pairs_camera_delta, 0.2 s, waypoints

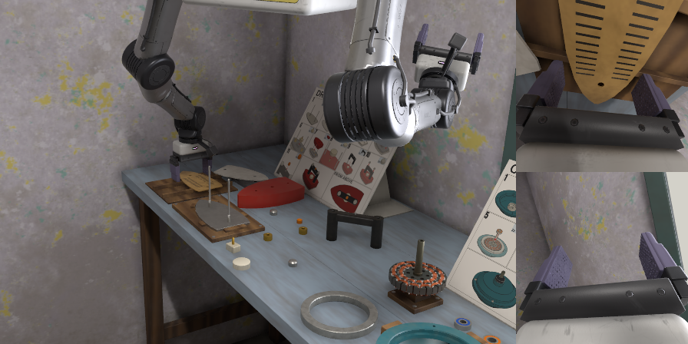R 377 -259 1256, 35 -82 45, 93 24 -28, 94. L -200 4 1935, -1 94 34, -84 18 -52, 94. Base. Camera 696, 1 -94 -34

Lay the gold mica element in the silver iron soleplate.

L: position x=+2 y=-1 z=-3 rotation rx=+0.0 ry=-0.1 rz=+0.0
